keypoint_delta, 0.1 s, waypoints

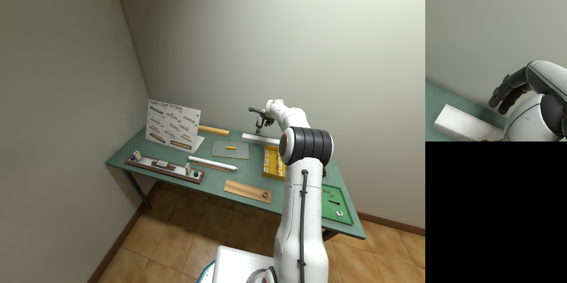R 315 613 820, -10 99 10, 36 -6 93, 58, tips 21 27 177, 34 106 178, 9 106 178, -14 57 94, -30 55 85. Base. Camera 751, 0 67 75, 100 0 0

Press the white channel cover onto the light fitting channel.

R544555515490494493478502487t500500500r500500500l500500500 B500499500
